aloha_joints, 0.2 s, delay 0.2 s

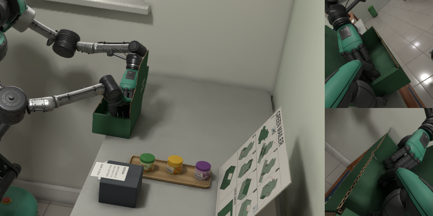R joints 66 26 -58 76 81 -65 -56, 585 -35 17, 19 1 -98, 4 100 2, 69, tips 14 6 124, 20 90 125, 4 89 125, -13 90 122, -28 90 109. L joints 60 20 -34 66 75 -90 -65, 575 97 30, -1 -2 -100, 2 100 -2, 32, tips 15 -25 123, 21 -71 125, 4 -73 125, -13 -71 122, -28 -71 109. Torso joints 222. Base. Camera 842 -1755 975, -6 89 -45, 99 12 11
[1.053, 0.344, -0.601, 1.151, 1.311, -1.574, -1.140, 0.33, 0.015, -0.025, 0.123, 0.021, -0.071, 0.125, 0.004, -0.073, 0.125, -0.013, -0.071, 0.122, -0.028, -0.071, 0.109, 1.151, 0.462, -1.005, 1.329, 1.417, -1.139, -0.974, 0.72, 0.014, 0.006, 0.124, 0.020, 0.090, 0.125, 0.004, 0.089, 0.125, -0.013, 0.090, 0.122, -0.028, 0.090, 0.109, 0.222, 0.000, 0.000, 0.000]

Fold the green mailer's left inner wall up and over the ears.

[1.058, 0.354, -0.597, 1.139, 1.312, -1.582, -1.157, 0.11, 0.015, -0.032, 0.122, 0.021, -0.065, 0.124, 0.004, -0.069, 0.125, -0.013, -0.070, 0.122, -0.028, -0.068, 0.109, 1.147, 0.453, -1.015, 1.306, 1.408, -1.136, -0.982, 0.72, 0.015, 0.005, 0.124, 0.021, 0.089, 0.126, 0.004, 0.089, 0.125, -0.013, 0.090, 0.122, -0.028, 0.091, 0.109, 0.221, 0.000, 0.000, 0.000]
